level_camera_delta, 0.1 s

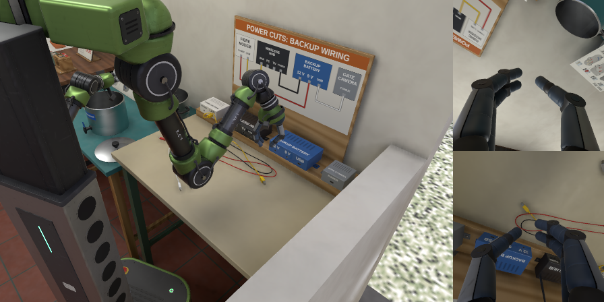R 156 677 942, -6 100 -1, -96 -5 26, 21, tips 0 -20 145, 12 19 147, -12 18 147. L -402 582 1288, 67 7 74, -65 52 55, 21, tips 0 20 146, 12 -19 147, -12 -19 147. Base. Camera 865, 1 61 80, 100 -2 0

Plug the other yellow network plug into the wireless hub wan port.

R518544507498520498499t500499500i500501500m500501500 L500500500500500500501t500500500i500500500m500500500 B500500500
